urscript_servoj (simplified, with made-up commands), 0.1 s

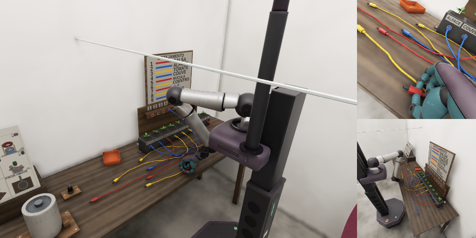R joints -25 91 -11 124 -13 -76 32, 318 108 2, -6 29 -96, 98 19 0, 1, tips 17 36 105, 18 59 107, 7 44 63, -10 41 56, -21 41 51. Torso joints 830. Base. Camera -361 864 834, 64 -64 -43, -70 -72 3
servoj([-0.4348, 1.5912, -0.1940, 2.1573, -0.2336, -1.3321, 0.5597])
rq_move(254)
set_thumb([0.017, 0.036, 0.105])
set_index([0.018, 0.059, 0.107])
set_middle([0.007, 0.044, 0.063])
set_ring([-0.010, 0.041, 0.056])
set_little([-0.021, 0.041, 0.051])
set_torso([0.830])
set_base([0.000, 0.000, 0.0000])

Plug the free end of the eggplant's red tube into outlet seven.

servoj([-0.4008, 1.5182, -0.1777, 2.2046, -0.1859, -1.3047, 0.5994])
rq_move(255)
set_thumb([0.021, 0.057, 0.092])
set_index([0.023, 0.038, 0.093])
set_ring([-0.010, 0.043, 0.055])
set_little([-0.021, 0.042, 0.050])
set_base([0.000, 0.000, -0.0001])
